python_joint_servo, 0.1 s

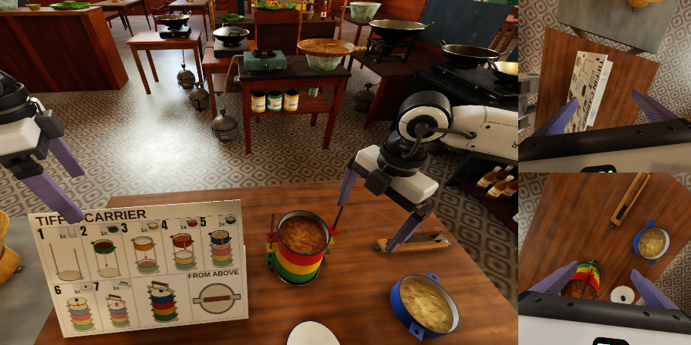R joints 89 63 -90 115 -90 89 -60, 409 -285 944, 0 0 -100, -93 -37 0, 128. L joints 103 54 -93 91 -82 98 -29, 493 312 1038, 0 0 -100, 92 39 0, 128. Torso joints 384. Base. Camera 153 -11 1359, 73 -10 -68, -13 -99 0
right.servo_j([1.559, 1.101, -1.576, 2.001, -1.576, 1.559, -1.050])
right.gripper.move(0.128)
left.servo_j([1.801, 0.934, -1.618, 1.585, -1.429, 1.704, -0.508])
left.gripper.move(0.128)
torso.move(0.384)
base.move(0.000, 0.000, 0.000)

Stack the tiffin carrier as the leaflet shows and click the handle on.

right.servo_j([1.513, 1.248, -1.591, 2.059, -1.619, 1.517, -1.093])
